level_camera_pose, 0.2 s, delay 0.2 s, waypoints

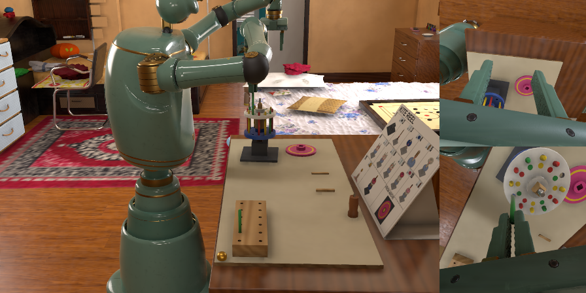R 109 444 1762, -1 100 0, 75 1 66, 7. L 217 356 2110, 1 100 0, 98 -1 -18, 52. Base. Camera 730, -1 35 94, 100 3 0
R527611690499600500575501566007 L554589778501600500598499482052 B500500500

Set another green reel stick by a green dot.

R527619691500600500576501565000 L554589778500600500598500482052 B500501500
